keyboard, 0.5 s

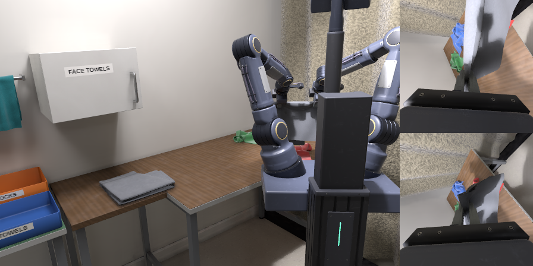R 574 333 1549, 10 72 69, -10 70 -71, 11. L 396 331 1573, 9 71 70, -10 71 -70, 8. Base. Camera 665, -2 28 96, 100 6 0

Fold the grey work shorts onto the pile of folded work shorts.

R> x5 L> x3
